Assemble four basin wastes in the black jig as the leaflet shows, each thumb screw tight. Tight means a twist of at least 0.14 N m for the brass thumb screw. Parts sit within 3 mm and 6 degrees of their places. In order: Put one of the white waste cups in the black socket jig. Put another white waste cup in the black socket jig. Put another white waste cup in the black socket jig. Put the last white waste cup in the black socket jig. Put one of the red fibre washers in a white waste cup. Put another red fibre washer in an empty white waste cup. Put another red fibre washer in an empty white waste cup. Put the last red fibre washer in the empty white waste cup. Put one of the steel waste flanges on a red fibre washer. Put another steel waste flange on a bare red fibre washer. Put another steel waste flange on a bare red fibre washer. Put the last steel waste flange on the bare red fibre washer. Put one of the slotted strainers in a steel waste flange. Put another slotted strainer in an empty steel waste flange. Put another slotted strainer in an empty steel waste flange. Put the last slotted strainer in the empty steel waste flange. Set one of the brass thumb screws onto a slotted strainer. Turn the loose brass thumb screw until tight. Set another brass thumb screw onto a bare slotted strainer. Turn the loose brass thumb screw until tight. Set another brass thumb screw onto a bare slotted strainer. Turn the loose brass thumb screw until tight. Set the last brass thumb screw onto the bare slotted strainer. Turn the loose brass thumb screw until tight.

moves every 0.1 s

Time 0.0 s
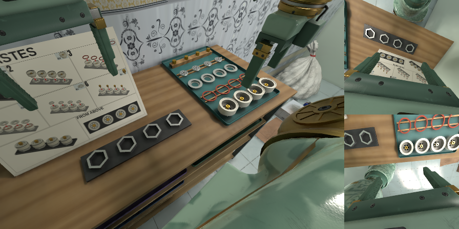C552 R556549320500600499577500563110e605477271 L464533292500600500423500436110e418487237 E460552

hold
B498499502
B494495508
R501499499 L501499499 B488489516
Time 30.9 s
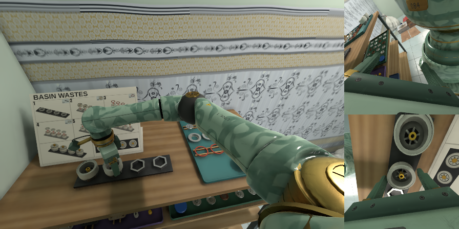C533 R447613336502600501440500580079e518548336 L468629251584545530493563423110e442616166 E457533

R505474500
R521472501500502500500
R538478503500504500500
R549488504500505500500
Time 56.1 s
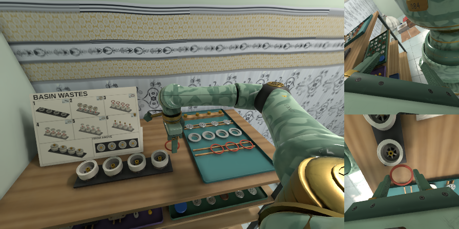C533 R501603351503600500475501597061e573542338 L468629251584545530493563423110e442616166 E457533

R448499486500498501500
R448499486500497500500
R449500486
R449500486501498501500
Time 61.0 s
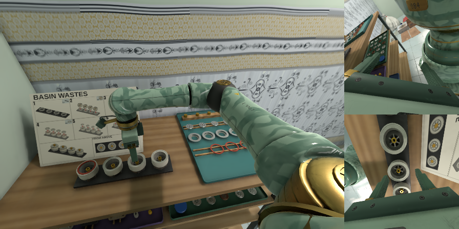C533 R470602343502600502470499595071e539542342 L468629251584545530493563423110e442616166 E457533

R554501513500502499500
R554500513499502499500
R553500513499502499500
R553500513500502499500
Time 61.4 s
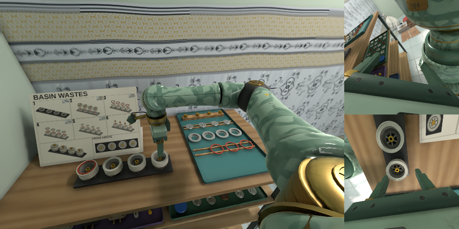C533 R493602348502600501473500596071e561542341 L468629251584545530493563423110e442616166 E457533

R554500513500502499500
R554501514500502499500
R553502514499502499500
R553504513499502499500
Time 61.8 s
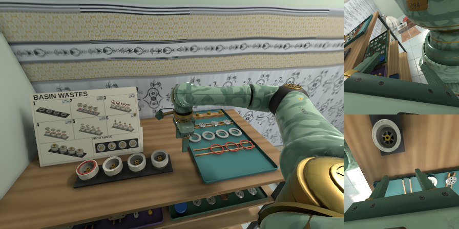C533 R513602353502600500475500597071e582543335 L468629251584545530493563423110e441616166 E457533

R553507513500502499500
R552510513500502500500
R551513512500502500500
R550514512500502499500
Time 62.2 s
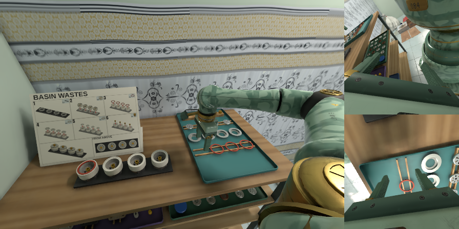C533 R539608359502600499478501598071e598542324 L468629251584545530493563423110e441616166 E457533

R550514513500502499500
R544514511500502500500
R532515507
R518512504
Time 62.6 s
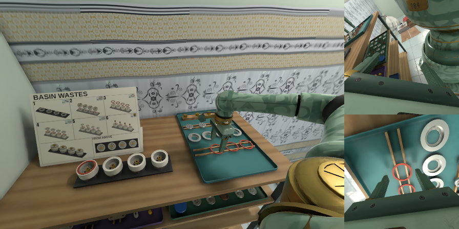C533 R555614362502600498480502598071e606541316 L468629251584545530493563423110e441616166 E457533

R507506502
hold
hold
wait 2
R499499499500501500500
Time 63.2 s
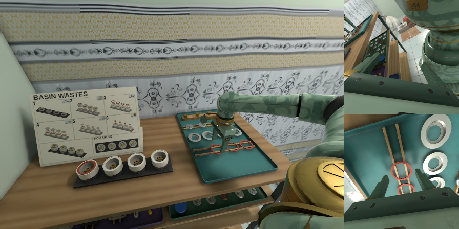C533 R556615363502600499481502598071e607541316 L468629251584545530493563423110e442616166 E457533

hold
hold
hold
R500507500
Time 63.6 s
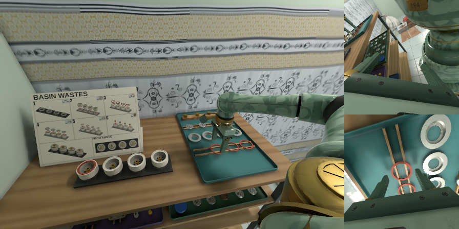C533 R556615363502600498481502598071e607541316 L468629251584545530493563423110e441616166 E457533

R500514500
R500515499
R500511499
R500505499
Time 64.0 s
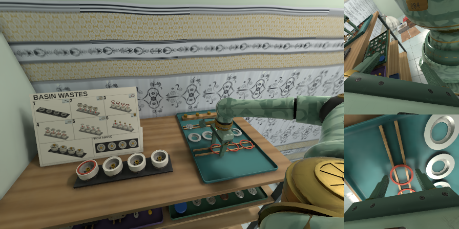C533 R556621362502600498481502598071e606542317 L468629251584545530493563423110e441616166 E457533

R500501500
hold
R500500500501500500486
hold
R500499499
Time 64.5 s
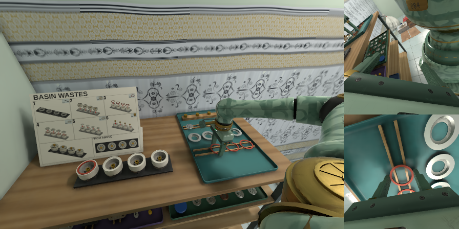C533 R556621363502600499481501598061e606542317 L468629251584545530493563423110e441616166 E457533

hold
R500499500500500500495
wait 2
R499490499
R496479498
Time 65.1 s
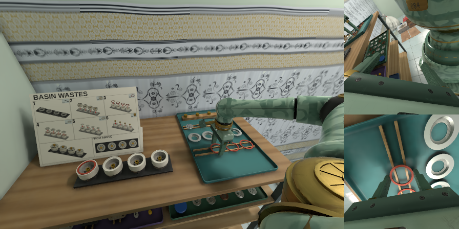C533 R556620362502600499481501598061e606541317 L468629251584545530493563423110e441616166 E457533

R483473495499499500500
R468473491499498500500
R458478489
R454484488500498500500
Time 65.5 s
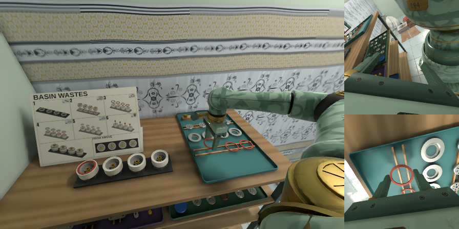C533 R544609360502600499480501598061e602542321 L468629251584545530493563423110e442616166 E457533

R452488487500497500500
R451489486500497500500e469501524
R451491486500498500500e466499523
R451493487500498500500e463499522
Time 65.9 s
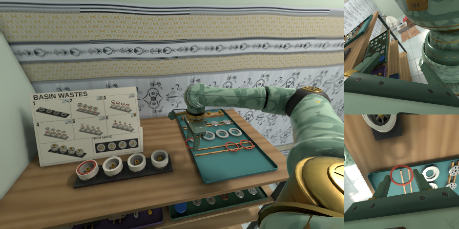C533 R522604354503600500476501597061e589543331 L468629251584545530493563423110e442616166 E457533

R451497487500498500500e462500520
R451499487500497501500e458500518
R451499486
R451499486500498501500
